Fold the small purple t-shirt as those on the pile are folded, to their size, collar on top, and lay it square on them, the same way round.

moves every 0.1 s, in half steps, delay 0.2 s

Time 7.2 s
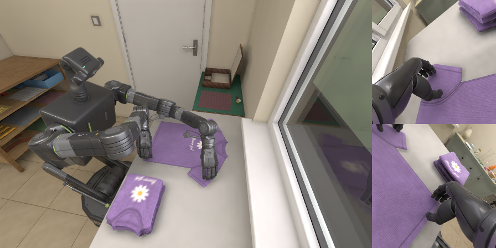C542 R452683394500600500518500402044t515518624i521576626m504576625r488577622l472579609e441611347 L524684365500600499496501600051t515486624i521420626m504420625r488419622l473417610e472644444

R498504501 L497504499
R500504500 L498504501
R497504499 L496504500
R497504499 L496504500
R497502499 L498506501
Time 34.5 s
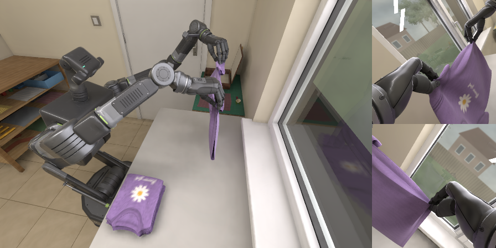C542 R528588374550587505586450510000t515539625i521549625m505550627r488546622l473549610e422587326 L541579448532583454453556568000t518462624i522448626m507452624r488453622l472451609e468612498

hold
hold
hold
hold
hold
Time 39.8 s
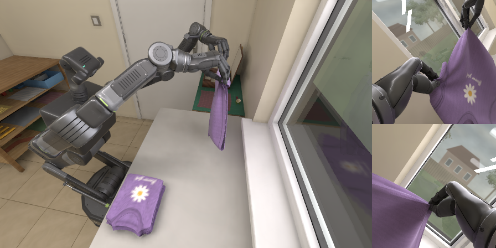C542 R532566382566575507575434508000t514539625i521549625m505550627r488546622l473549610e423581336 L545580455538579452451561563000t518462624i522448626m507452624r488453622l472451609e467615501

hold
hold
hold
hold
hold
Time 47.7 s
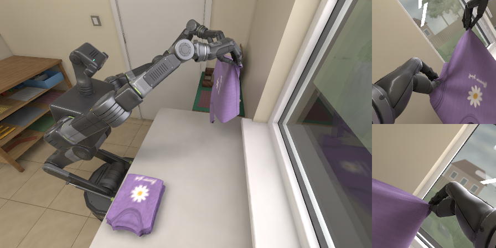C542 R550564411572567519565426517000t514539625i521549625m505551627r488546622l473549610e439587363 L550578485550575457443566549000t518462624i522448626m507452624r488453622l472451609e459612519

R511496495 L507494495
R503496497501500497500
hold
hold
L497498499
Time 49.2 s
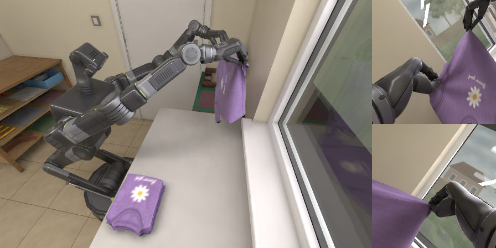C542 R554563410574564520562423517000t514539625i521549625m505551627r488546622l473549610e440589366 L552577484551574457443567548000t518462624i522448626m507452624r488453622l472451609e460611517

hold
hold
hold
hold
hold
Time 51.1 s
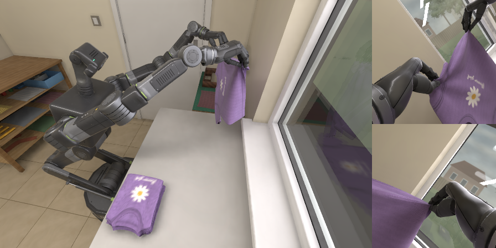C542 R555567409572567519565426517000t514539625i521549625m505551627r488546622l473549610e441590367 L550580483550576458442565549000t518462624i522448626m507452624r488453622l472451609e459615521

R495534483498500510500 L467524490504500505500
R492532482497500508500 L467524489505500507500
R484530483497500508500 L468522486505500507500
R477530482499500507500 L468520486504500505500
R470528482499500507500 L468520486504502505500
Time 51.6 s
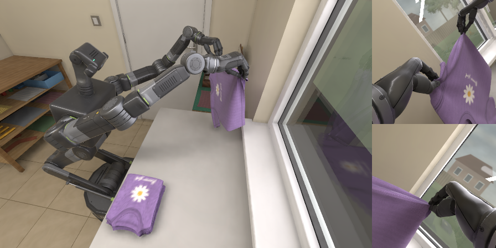C542 R555577405566573518571432519000t514539625i521549625m505551627r488546622l473549610e442593360 L542588481546580461439560551000t518462624i522448626m507452624r488453622l472451609e456622527

R466528482499500507500 L468520486504502505500e488510518
R462524484499500507500 L469520485505500507500
R458524484499500507500 L469518485
R458524484497500508500 L470516482504500505500
R458526484497500508500 L471516484505500507500
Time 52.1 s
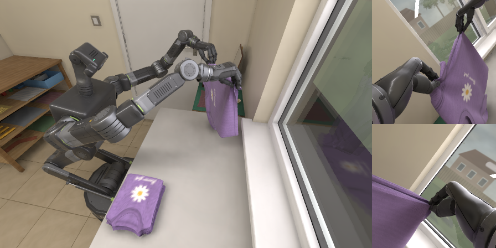C542 R547585401561577516575437520000t514539625i521549625m505551627r488546622l473549610e438593346 L534594477543583465436555553000t518462624i522448626m507452624r488453622l472451609e453626532

R460524485499498507500 L471518484505502507500
R462526484500498509500 L471518484504502505500
R465526485498500510500 L474518485504500505500
R468526486498500510500 L474518485505500507500
R468526486498500510500 L474518485505500507500
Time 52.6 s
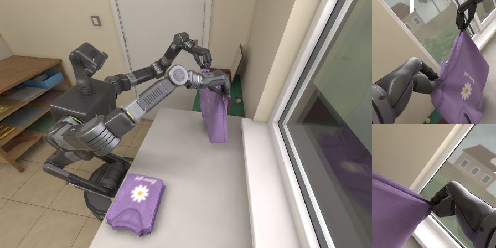C542 R537593397556582515579442521000t514539625i521549625m505551627r488546622l473549610e433594335 L527600473539586468434550555000t518462624i522448626m507452624r488453622l472451609e451628535

R467528484498500510500 L476516484505500507500
R467526484498500510500 L476516484505500507500
R469526483498502510500 L476516484505500507500
R467526484498502510500 L476516484505498507500
R468528486498500510500 L476516486505498507500
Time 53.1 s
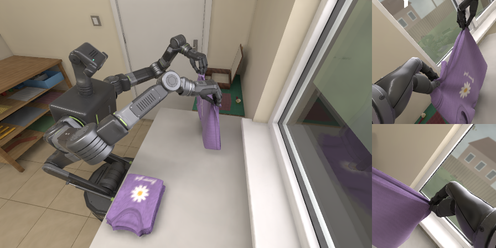C542 R529601393549586513584450522000t514539624i521549625m505551627r488546622l473549610e430595328 L521606470534590472431544557000t518462624i522448626m507452624r488453622l472451609e450629536

R467528484498500510500 L476516486507500506500
R469528485498500510500 L478518486507500506500
R469528485498500510500 L478518484505498507500
R468528486496502511500 L476516486505498507500
R468528486498502510500 L476516486504498505500
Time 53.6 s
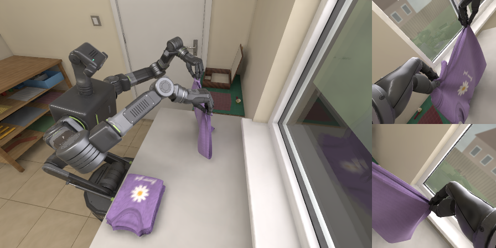C542 R521609390541590511588457523000t514539624i521549625m505551627r488546622l473549610e426597322 L515611467529593477427537558000t518462624i522448626m507452624r488453622l472451609e450629536

R468526488498500510500 L476516486504498505500
R468528488498500510500 L477518488505498507500
R469528490498500510500 L477516488505498507500
R468528488498500510500 L477516488504498505500
R467528489498500510500 L477516488504498505500
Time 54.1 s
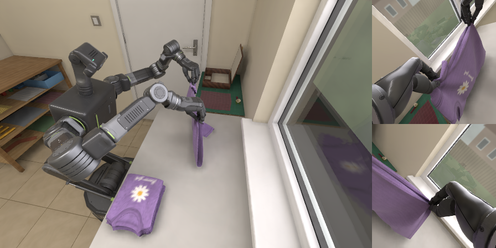C542 R512617386533594508591466523000t514539624i521549625m505551627r488546622l473549610e423598318 L510616463524595481424531558000t518462624i522448626m507452624r488453622l472451609e449630537

R467528489499500507500 L475516489504498505500
R467528490499500507500e485502487 L475516489504496505500
R467530490498500510500 L475518489504496505500e497496503
R468526492497500508500 L478516490502496505500
R471524493499500507500 L480514494502496505500
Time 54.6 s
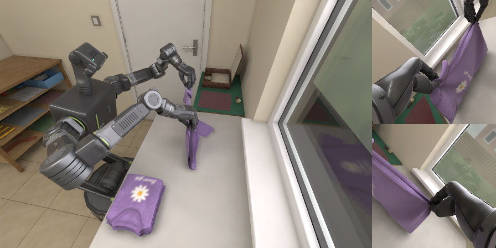C542 R504626384526596507593473523000t514539624i521549625m505551627r488546622l473549610e419600313 L504622460520597485421525557000t518462624i522448626m507452624r488453622l472451609e449630537

R473522494499500507500 L482514493504496505500
R481516495 L487510495
R485510496499500503500 L489506496501498502500
R490504498 L493502499
hold
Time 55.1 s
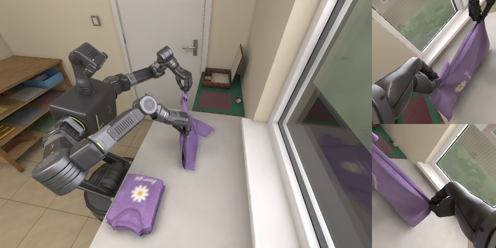C542 R497632382521598505595478524000t514539624i521549625m505551627r488546622l473549610e416601311 L499626459518598488419521555000t518462624i522448626m507452624r488453622l472451609e449630537

hold
hold
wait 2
R501498502 L498496501
hold
hold
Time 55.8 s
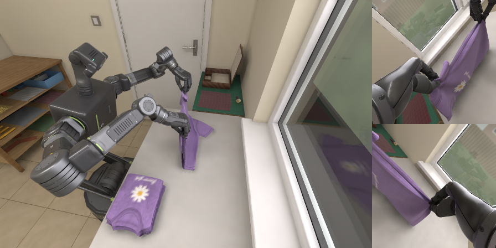C542 R497632382520598505595479524000t514539624i521549625m505551627r488546622l473549610e416601311 L499626459517598488419521554000t518462624i522448626m507452624r488453622l472451609e449630537

hold
hold
hold
hold
hold
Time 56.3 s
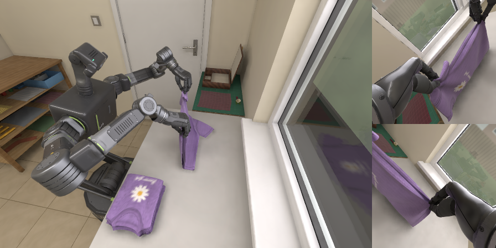C542 R497632382521598505595479524000t514539624i521549625m505551627r488546622l473549610e416601311 L499626459517598488419521554000t518462624i522448626m507452624r488453622l472451609e449630537

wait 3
R495500498499500503500 L494500501
R490506498 L491504500503498501500
R484514498499500503500 L486508498503496503500
R479520498500500504500 L481512497504496505500
R475524498499500507500 L477516497504494505500
R472526497499500507500 L475518498504494505500
R471526498499500507500 L476518500505494507500
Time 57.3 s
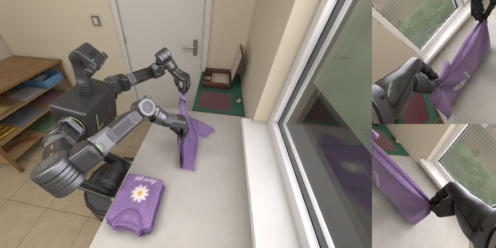C542 R494636382517598505595482524000t514539624i521549625m505551627r488546622l473549610e415602310 L496629459515598491417518552000t518462624i522448626m507452624r488453622l472451609e448630538

R471526498498500505500 L475520498503494507500
R473526499498500505500 L477520497502494505500
R471526500499500507500 L478520499504494505500
R471526500499500507500 L478518499504494505500
R471528500498500505500 L476520500503494507500
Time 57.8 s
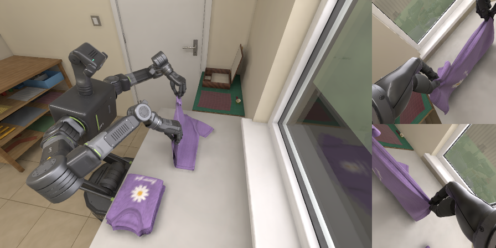C542 R487644381512599503596488524000t514539624i521549625m505551627r488546622l473549610e414605307 L490635458510599494413512548000t517462624i522448626m507452624r488453622l472451609e448631538

R472526501498500505500 L476520500502494505500
R470526502 L476520500504494505500
R470526502500500504500 L478520499504494505500
R469526503498498505500 L478520499502494505500
R469526503 L477518502502494505500
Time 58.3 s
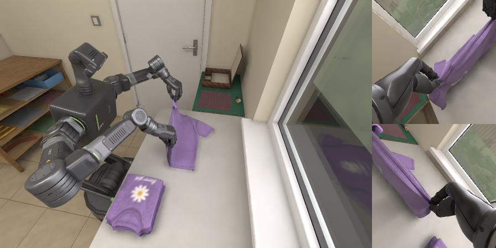C542 R479651382507600502597492524000t514539624i521549625m505551627r488546622l473549610e412607305 L484640458506600498410506543000t517462624i522448626m507452624r488453622l472451609e448632538

R469526503499500503500e493504494 L475518502502494505500
R469526503500500504500e494502496 L472518501502494505500
R467526504500500504500 L472518501502494505500
R467526504500500504500 L475518502502494505500
R467524504497500503500 L475518502502494505500
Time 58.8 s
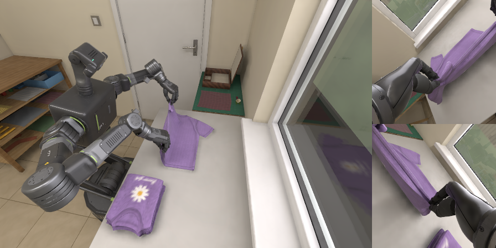C542 R471659382504600501597496525000t514540624i521549625m505551627r488546622l473549610e411609304 L478646459501600500407501538000t517462624i522448626m507452624r488453622l472451609e447633539

R467524504497500503500 L477520502502494505500
R467526504499500503500 L478520501502494504500
R471526504 L481520502502494504500
R473524503499500503500 L484522503502494504500
R473522503 L489524500501494502500
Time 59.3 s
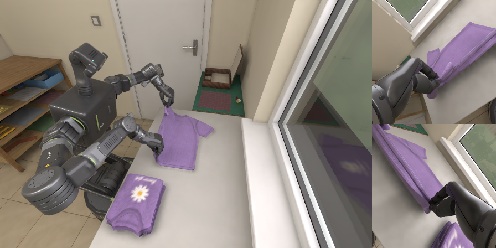C542 R463666383501600500597499525000t514540624i521550625m505551627r488546622l473549610e410611303 L472652459497600501406497533000t517462624i522448626m507452624r488453622l472451609e447634539

R474522505501500502500 L494526501500492500500
R476522504 L497528499500490500500e498508501
R477522503 L502534499499488498500e496510502
R481520502 L506536499498488496500
R484518503 L510538498500488496500
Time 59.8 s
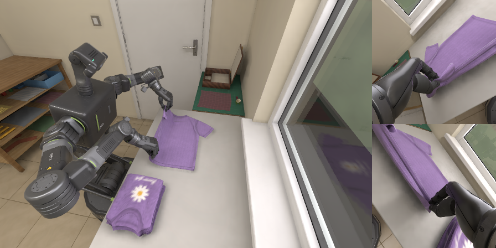C542 R456673385500600500597500525000t514540624i521550625m505551627r488546622l473549610e410614302 L470660459495600501403495525000t517462624i522448626m507452624r488453622l472451609e446637539

R488514503 L514534496499488494500i495528485
R492512501 L518530496498490490500
R494508501 L521528497499492487500
R496506500 L523528497498492486500
R497508499 L522528495499492487500
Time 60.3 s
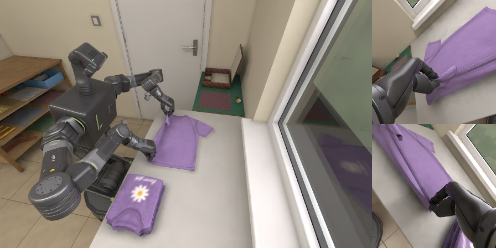C542 R453678385499600500597501525000t514540624i521550625m505551627r488546622l473549610e411617302 L474670458502600500401502515000t517462624i522448626m507452624r488453622l472451609e446642539

R498508501 L515530495498492490500
R498508501 L512530497499494492500
R498508501 L508526499499496494500
R498506501 L504520498500496496500
L502514499
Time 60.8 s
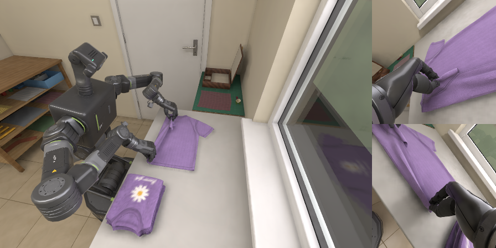C542 R453680385499600500597501525000t514540624i521550625m505551627r488546622l473549610e412619302 L480678457511599499401511508000t517462624i522448626m507452624r488453622l472451609e446648538

R499500498
L498500501
hold
hold
Rt507543475i496474486r500501500l499500500 L501498502t504458476
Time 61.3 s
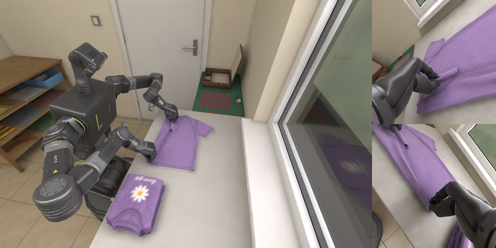C542 R453681385499600500597501525000t514540624i521550625m505551627r488546622l473549610e412619302 L480681457512599500401512507000t517462624i522448626m507452624r488453622l472451609e446649537

R501498502t505529485i498486493m500494495r499508501l498506501 L504498500t502472486i497515493m498502498r499492501l498493502
R503498501t501499498i499508500m499511498r499520501l497519502 L506498499t499501498i499491499m497483501r499479501l497480503
R504498500499500498500t501479500i500525500m499523499r499527500l499527500 L506498499t498524501i500474500m499470502r499468501l499473501
R504498500t501473500i499527499l501522499 L504498500t499529501i502473499m499472501r500477500l502475499
R504498500i500522499m500517500r501510499e503492503 L504496498t499526501i501478499m499481500r501489499
R504496500t500490500i500508499r501506499l502506499 L504496498t500509499i500492499m499493499r501495498l502492498e502494499
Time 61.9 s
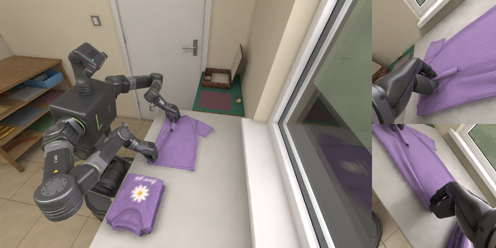C542 R454681385500600500597500525019t515531624i521564626m504566626r486569623l470571611e412619303 L482681457512599500401512507025t515472624i521433626m505431626r486428623l470429611e446649537

R504496500t500498500i500501500 L504498500t500501500i500499500m500498500l501497499e502494499
R503496501 L504496500e500496500
R503500501 L504500500r500499500
R505498502t500501500 L506496499
R504498500 L506498499
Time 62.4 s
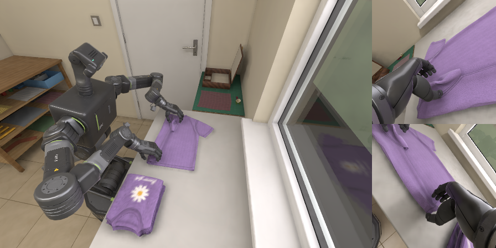C542 R455681385500600500597500525048t515515624i521578625m504578625r487578621l473580609e413617303 L484680457512599500401512507053t515487625i521420625m504419625r487419621l473417609e446648537

R504496500 L505496498
R504496500 L504498498
R503498501 L504498498
R503498501 L504498500498498501500
R503498501
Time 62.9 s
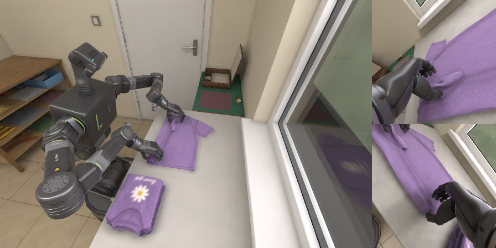C542 R457681385500600500597500525047t515516624i521578625m504578625r487578621l473580609e413617303 L485681457512599500401512507052t515487625i521420625m504419625r487419621l473417609e446648537

hold
hold
hold
R502488499500502500500t500501500r500498500l500498500 L499490498
R504478498500504500500t500511499i500495500m500497499 L499480498501502502500
R512466497500504500500t500502500i500498500m500498500l500499500 L501470497
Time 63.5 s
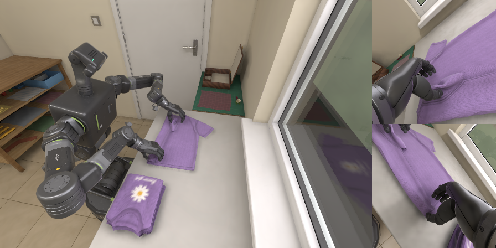C542 R458681386500600500597500525047t515516624i521578625m504578625r487578621l473580609e414617304 L486680457512599499401512506052t515487625i521420625m504419625r487419621l473417609e446648537

R518460496500504500500t500509499i500495500m500497500l500499500 L500466496502502504500
R528462494500506500500t500496501i500500501m500499501 L499468494502500504500
R536470493500510500500t500497501 L501474493500500504500
R546478491500510500500i500502500 L502482495500498504500
R554482489499510498500 L502484495502498504500
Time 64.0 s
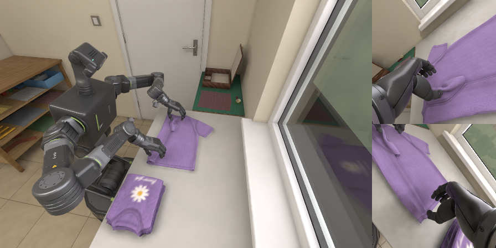C542 R463672384500600500598500520038t515522624i521574626m504575625r487576621l473578609e414613305 L486673456509600500401509507052t515487625i521420625m504419625r487419621l473417609e449645534

R560486487499510498500 L501486493502498504500
R562488486500512500500 L501488493
R564488487500512500500e520490515 L501490493499498503500
R566490486501512497500 L503492492499498503500
R562494486501512497500 L503492492501496502500
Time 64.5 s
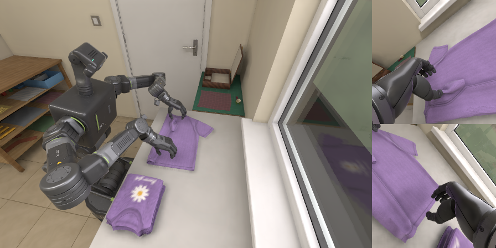C542 R479668381499600500600501510041t515519625i521575625m504575626r487576621l473578609e419611309 L487670454506600500400506506052t515487625i521420625m504419625r487419621l473417609e452644531

R558498488499512498500 L503494492501496502500
R555506487500512500500 L502496490500498504500
R553514487500512500500 L502496490500496504500
R549520487499512498500 L504494489
R542520490499510498500 L502496490501498502500
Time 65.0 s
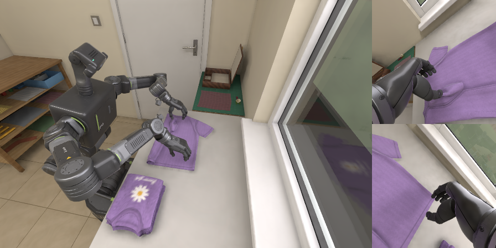C542 R496669378499600500600501499041t515519625i521575625m504575626r487576621l473578609e425612314 L488669452502600500400502503052t515487625i521420625m504419625r487419621l473417609e455644528

R530516493499508498500 L502498495501498502500
R520510496499506498500 L500498496
R510504498
R502500499 L499496498
hold
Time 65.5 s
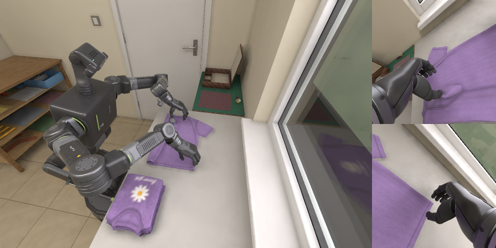C542 R505674376500600500600500491041t515519625i521575625m504575626r487576621l473578609e429615318 L489669450501600500400501501052t515487625i521420625m504419625r487419621l473417609e457644525

hold
L496502500498502501500t500497500i500503500m500503500r500503500l500503500e498496505
L494506501498504501500t500492500i500508500m500509500r500508500l500509500
L490512502501508502500t500495500i500505500m500505500r500506500l500506500
L489516500501512502500t501488498i500506499m500503499r500506500l500505500
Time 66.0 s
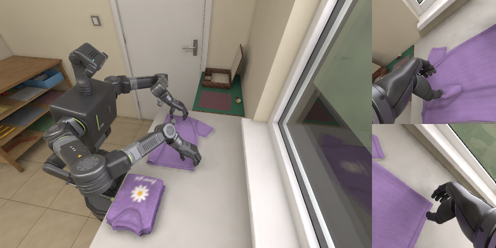C542 R505674376500600499600500491041t515519625i521575625m504575626r487576621l473578609e429615317 L489669450500600500400500502046t515484625i521423625m504423625r487422622l472421609e456643526

L489520500500512500500t500499500i500502500m500502500r500502500
L489522500498512501500t500497500i500505500m500505500r500505500l500505500
L489526500498510501500t499498500
L495526502500508500500t500496500i500502500m500501500
L496526502500506500500t502478494i499510497m500505498
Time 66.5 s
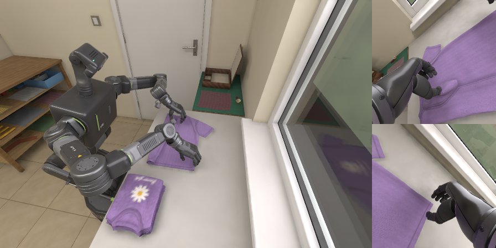C542 R505674376500600500600500491041t515519625i521575625m504575626r487576621l473578609e429615317 L487675450499600500401499513032t515477624i521430625m504430625r487430622l472428609e453646530

L497524499500504500500t500500501i500501500m500501500
L497522499t500493498i500505499m500503499r500505500l500504500
L497520499500502500500t499510502i500496501m500499501r500501500l500499500
L498514501i500497501r500499500l500499500
L498510501
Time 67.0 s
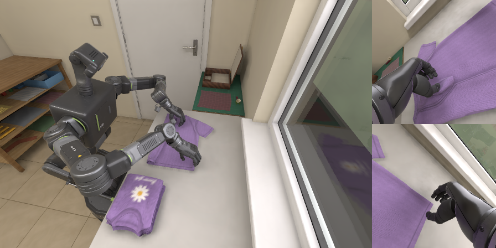C542 R505674376500600500600500491041t515519625i521575625m504575626r487576621l473578609e429615317 L486682450499600500401499516019t516468623i521435624m504433624r487434622l472431609e451649531

Lt500503501
hold
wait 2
Lt500497500i500504500m500503500r500503500l500503500
Lt500495500i500505500m500505500r500505500l500505500
Lt500495500i500505500r500505500l500505500
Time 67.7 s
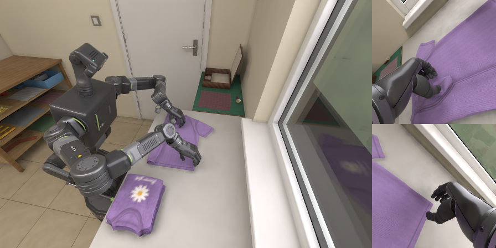C542 R505674376500600499600500491041t515519625i521575625m504575626r487576621l473578609e429615318 L486684450499600500401499516028t515474624i521432625m504432625r487431622l472429609e451650532

Lt500495500i500506500m500505500r500505500l500505500
Lt500496500i500505500m500505500r500505500l500505500
Lt500496500i500506500m500505500r500505500l500505500
Lt500496500i500506500m500505500r500505500l500505500
Lt500496500i500506500m500505500r500505500l500505500
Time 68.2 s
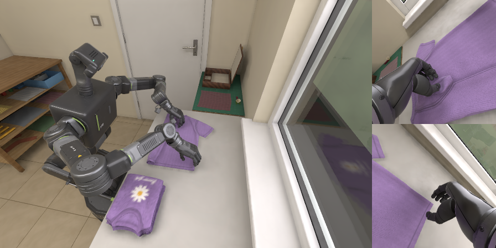C542 R505674376500600499600500491041t515519625i521575625m504575626r487576621l473578609e429615318 L486684450499600500401499516012t515467624i521440626m504440625r487439622l472437609e451650532

Lt500495500i500506500m500505500r500505500l500505500
Lt500495500i500506499m500505500r500505500l500505500
Lt500495500i500507499m500505500r500505500l500506500
Lt499495500m500505500r500505500l501506500
Lt500494500i500504499m500505500r500506500l501505500
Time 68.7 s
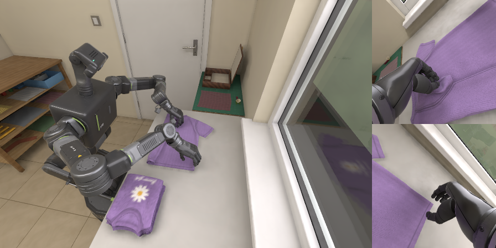C542 R505674376500600499600500491041t515519625i521575625m504575626r487576621l473578609e429615318 L486684450499600500401499516000t515461625i521449626m504447625r487446622l472445609e451650532

Lt500493499m500504500
Lt501494499i499502500m500501500
Lt502478491i498512495m500506497
Lt505463480i497521490m501510494
Lt508455471i497526486m501513492
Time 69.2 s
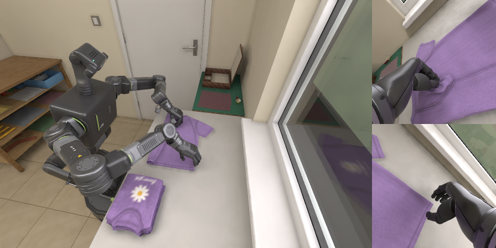C542 R505674376500600499600500491041t515519625i521575625m504575626r487576621l473578609e429615318 L486684450499600500401499516000t515458626i521450626m504451626r487453622l473451609e451650532

hold
Lt507459473
hold
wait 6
L498494501499504498500
L498490501500506496500
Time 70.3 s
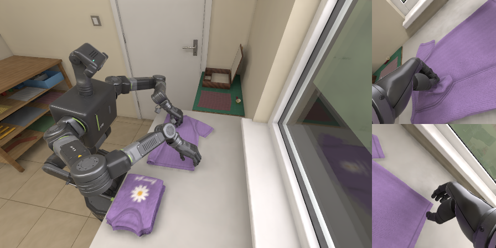C542 R505674376500600499600500491041t515519625i521575625m504575626r487576621l473578609e429615318 L486684450499600500401499516000t513452623i522451625m505452626r487453622l473451609e451650532

L498486501499508494500
L497480499499510494500
L500478500499514494500
L500480500499516492500
L498482501496516491500
